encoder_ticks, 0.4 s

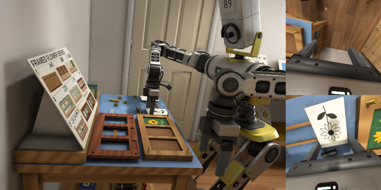R joints 107 52 -118 124 -89 72 -100, 359 -198 22, 0 0 -100, 20 98 0, 84. L joints 122 68 -121 104 -79 86 -162, 416 355 102, 0 0 -100, 25 97 0, 98. Torso joints 286. Base. Camera 783 739 403, -36 -89 -28, -93 34 10
3268,2640,700,3455,1032,2867,915,84,3433,2826,669,3233,1145,3026,202,98,286,0,0,2048

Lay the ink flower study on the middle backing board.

3325,2587,749,3432,1119,2915,936,78,3433,2826,669,3233,1145,3026,201,98,286,0,0,2048
